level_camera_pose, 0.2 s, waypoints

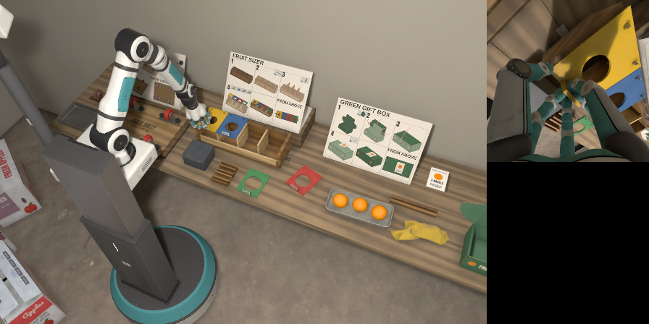R -298 1515 1446, 18 98 10, 89 -12 -45, 36, tips 0 -49 147, 10 -4 147, 10 11 148, -10 11 148, -9 -4 146. Base. Camera 1653, -5 78 62, 100 7 0
R426879612518598510589488455036t500500500i500500500m500500500r500500500l500500500 B500500500

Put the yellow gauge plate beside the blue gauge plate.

R426879612518598510589488455045i507498500m504506500r496506500l493498500
